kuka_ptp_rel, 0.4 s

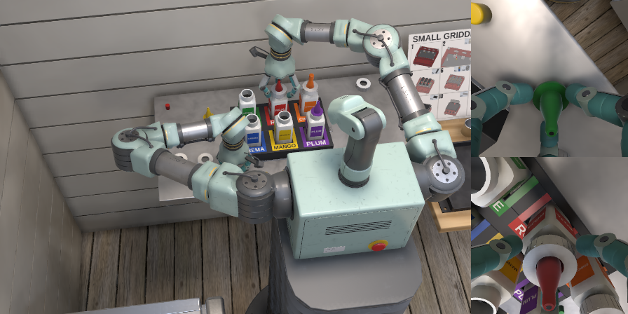R joints 108 -5 -111 66 -92 93 -75, 533 82 153, 0 0 -100, 38 -93 0, 56, tips 0 -36 146, 31 18 146, -31 18 147. L joints 77 58 -92 139 -138 105 -143, 328 244 27, 0 0 -100, -98 19 0, 35, tips 0 25 147, 22 -13 146, -22 -13 146. Torso joints 394. Base. Camera -661 318 1497, 58 -5 -81, -11 -99 -2

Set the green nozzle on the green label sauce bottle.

R: PTP_REL {A1 -0.04, A2 -0.09, A3 -0.04, A4 -0.12, A5 0.01, A6 0.09, A7 0.29}
R: GRIP(46.4)
R: SET_thumb({thumb_x 0.0, thumb_y 4.4, thumb_z -0.1})
R: SET_index({index_x -4.0, index_y -2.4, index_z -0.2})
R: SET_middle({middle_x 4.9, middle_y -2.6, middle_z -0.1})
L: GRIP(34.9)
